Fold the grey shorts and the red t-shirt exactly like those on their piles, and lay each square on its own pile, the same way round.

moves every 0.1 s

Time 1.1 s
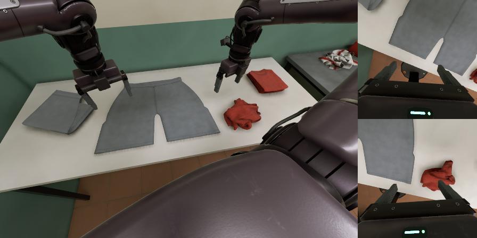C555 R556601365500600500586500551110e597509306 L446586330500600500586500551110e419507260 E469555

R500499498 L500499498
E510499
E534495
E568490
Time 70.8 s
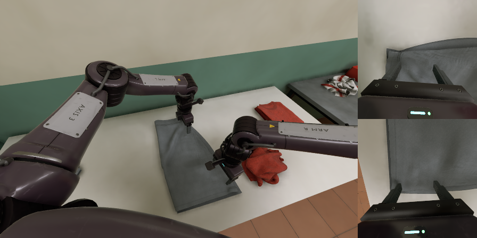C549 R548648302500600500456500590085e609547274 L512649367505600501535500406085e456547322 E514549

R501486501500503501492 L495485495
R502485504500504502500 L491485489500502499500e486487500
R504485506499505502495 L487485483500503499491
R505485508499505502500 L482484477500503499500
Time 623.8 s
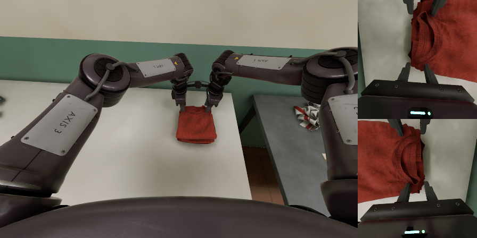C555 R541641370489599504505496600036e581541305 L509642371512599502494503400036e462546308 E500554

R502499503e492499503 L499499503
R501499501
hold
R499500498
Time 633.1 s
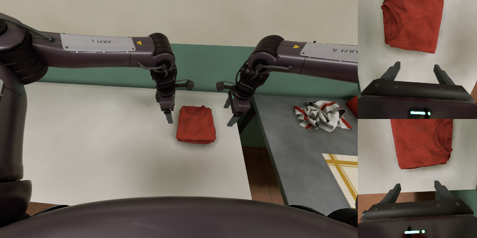C555 R557619339491600500506501600090e610527286 L495618343509600499494500400090e428527305 E500554

L499499499
R499498495 L498498496
R499497489 L496497489500500501500
R499495483500500499504 L495496483500500501504
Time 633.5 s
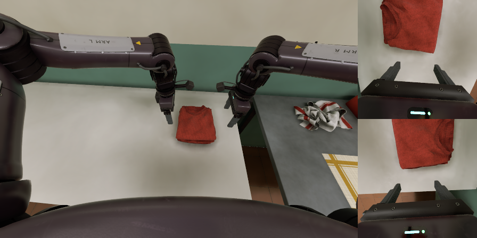C555 R557618337491600500506501600090e611527284 L494618341508600499495500400090e427526304 E500554

R498494479 L494495479
R498494476500500499507 L492494476500500501507
R498494474500500499500 L491494474
R498493472500500499510e508497489 L492493472500500501503
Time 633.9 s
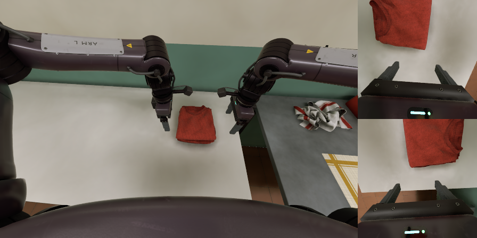C555 R557616329493600500506500600093e615527280 L492616333507600499495500400097e421525302 E500554

R499492470500500499500e507496489 L492493470e489493493
R499492469500500498503e508498489 L491493470500500501503
R498493469e506499490 L491493470500500501500
R498493470500500499503 L491493470500500501503e492492492
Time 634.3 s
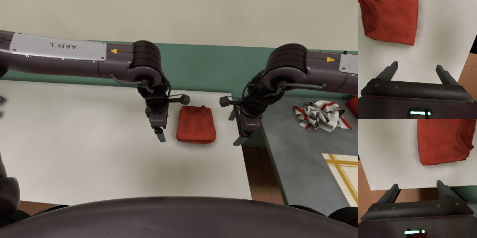C555 R556613315495600501506500600103e619526274 L488613319506600500495500400103e416522299 E500554

R499493471 L491493471500501501500e492491492
R499493473499500499500 L492494473500500501500
R499494476e502493493 L493494476500500501500e495495494
R498495479500500499504e501491493 L493495479500500501504e497491494
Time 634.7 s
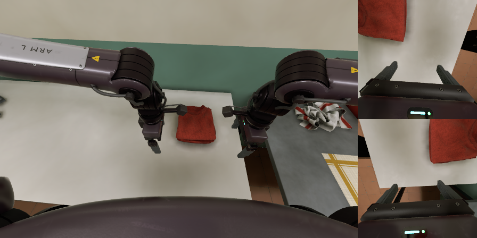C554 R556610304496600500506500600106e621525269 L485610308504600500494501400106e412519296 E500554

R498495481e502495494 L494496482e498494494
R499497486 L496497487
R500498494
hold
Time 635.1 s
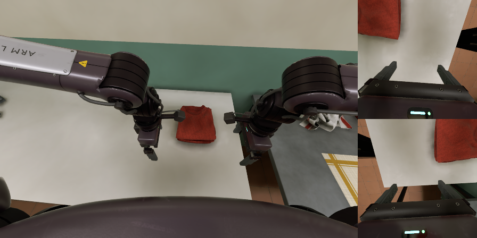C554 R556609299496600501506500600110e623524267 L483609303504600501494501400110e411517295 E500554

L500500499
R499500499
hold
E507497
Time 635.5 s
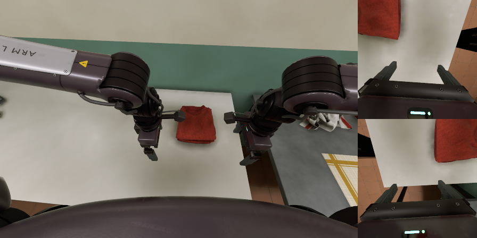C554 R556609298496600500506500600110e622524267 L483609303504600500494500400110e411517294 E500554

E529489
L499500499500500501500 E561476
E594463
L499499500500500500500 E620452
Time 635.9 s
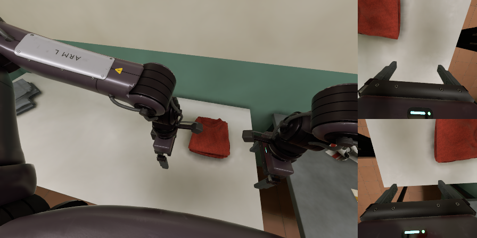C550 R569610284496600501527500596110e627525239 L499611304503600500473500404110e427518311 E512550

E634446
E635446
E622451
L499500499 E596461
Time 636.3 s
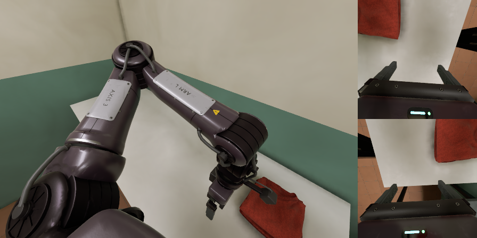C536 R588615237498600503575500566110e612531167 L539615291502600498425500433110e483523336 E545536

E561476
hold
hold
hold
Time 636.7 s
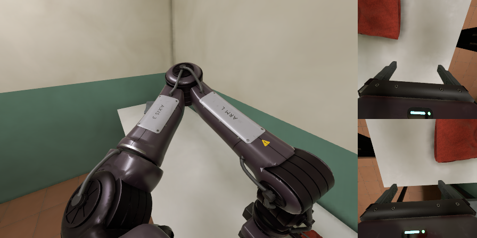C532 R588617218498600503587500550110e598533145 L552618281502600498413500450110e506525337 E557532

hold
hold
hold
hold
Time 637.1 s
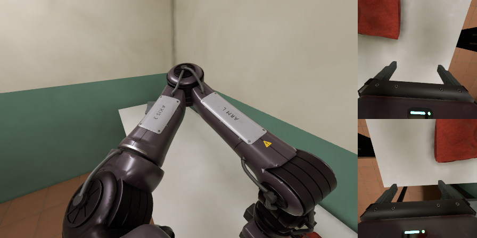C532 R588617218498600503587500549110e597533144 L552618281502600498413500451110e506526337 E557532

hold
hold
hold
hold
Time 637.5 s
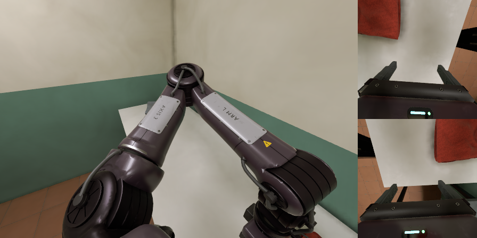C532 R588617218498600503587500549110e597533144 L552618281502600498413500451110e506526337 E557532

done
